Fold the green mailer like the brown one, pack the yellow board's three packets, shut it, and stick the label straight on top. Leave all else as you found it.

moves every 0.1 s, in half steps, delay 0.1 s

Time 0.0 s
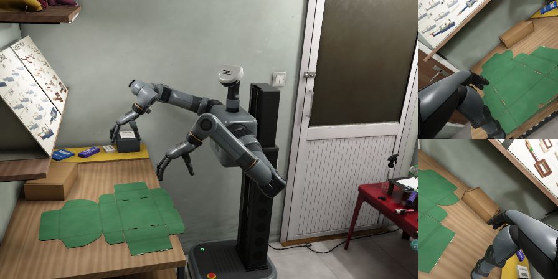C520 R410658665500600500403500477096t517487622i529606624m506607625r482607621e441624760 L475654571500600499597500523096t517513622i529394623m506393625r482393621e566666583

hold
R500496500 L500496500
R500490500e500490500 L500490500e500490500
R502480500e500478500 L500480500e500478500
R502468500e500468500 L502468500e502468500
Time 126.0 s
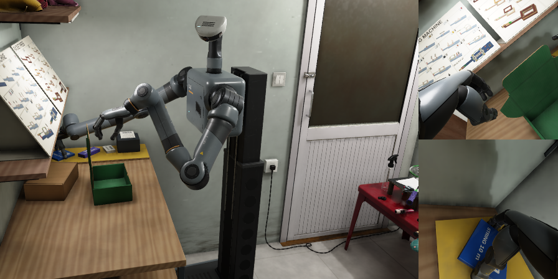C520 R310700714498600501416498554096t517487622i529604624m506603624r482603621e419631708 L407628592475597495594526521028t517476624i526431625m506431625r485431621e493647555

Rr500497501
hold
R500498500
R504474498502498502500
R510450497502494502500
R529450492500482500500
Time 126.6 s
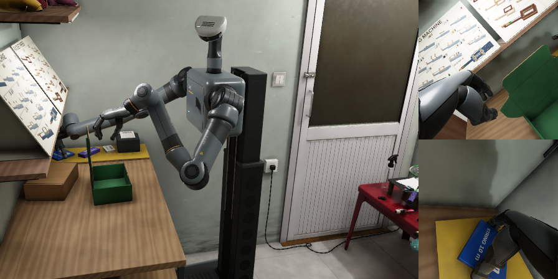C520 R310698714498600501416498554096t517486622i529604624m506603625r482603621e420632711 L407628592475597495594526521028t517476624i526431625m506431625r485431621e493647555

R547464485498472498500e547518583
R559474481500466498500
R561478478500462498500
R564480476498462498500
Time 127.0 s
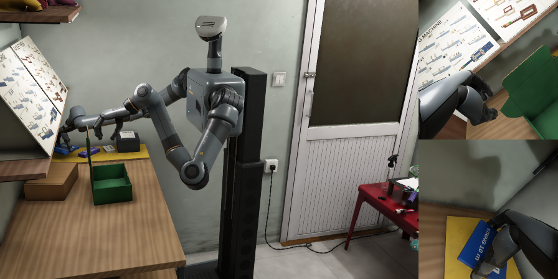C520 R319690711498600501407498538096t517486622i529604624m506603625r482603621e430636727 L407628593475597495594526520028t517476624i526431625m506431625r485431621e493648555

R564480476498462498500
R564480476498462498500
R563480478498462498500
R563480478498462498500t501514504r500499500
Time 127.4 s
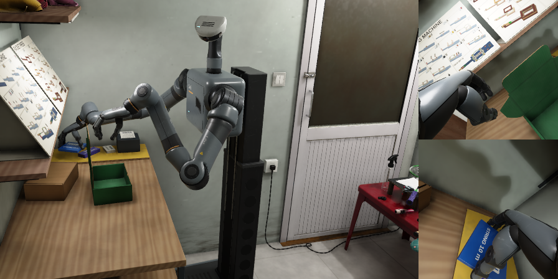C520 R333685706498600500401498511096t517486622i529604624m506603625r482603621e441636741 L407628593475597495594526520028t517476624i526431625m506431625r485431621e493648555

R561480478500462498500
R562480476500462498500
R562480474498462498500
R560480471498462498500
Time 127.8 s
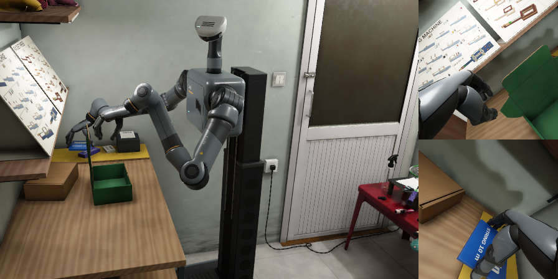C520 R346681702499600500401499483096t517486622i529604624m506603625r482603621e449632751 L407628593475597495594526521028t517476624i526431625m506431625r485431621e493648555

R560480469498464496500
R558480469498464496500e518462531
R558480467500462498500
R558480467500462498500
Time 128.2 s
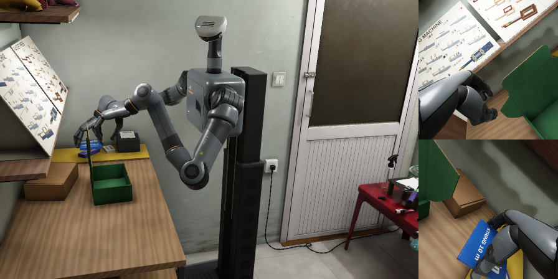C520 R360676695501600499410500457096t517486622i529604624m506603625r482603621e455625758 L407628593475597495594526521028t517476624i526431625m506431625r485431621e493648555

R558480467498464498500
R558480467498464498500
R558480467500464498500
R558478467500462498500
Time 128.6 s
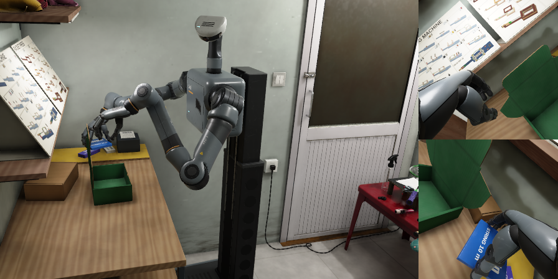C520 R372672688502600499425501433096t517486622i529604624m506603625r482603621e458618763 L407628593475597495594526521028t517476624i526431625m506431625r485431621e493648555

R558480467498462498500
R556484465498464498500
R550490459500464498500
R539504446500464498500
